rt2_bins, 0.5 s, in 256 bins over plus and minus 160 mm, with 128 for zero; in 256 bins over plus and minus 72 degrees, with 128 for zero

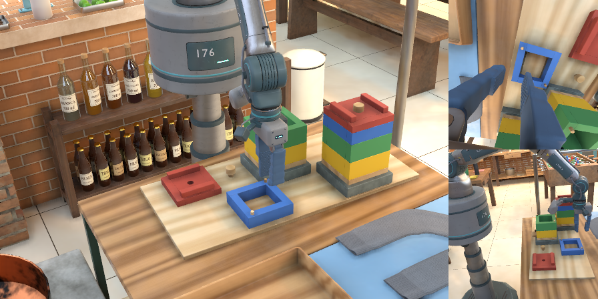R 712 13 138, -2 1 -100, -98 -18 1, 34. Camera 1784 -288 879, -84 16 -52, 22 97 -5

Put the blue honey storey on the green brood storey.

0 131 127 92 127 128 131 158
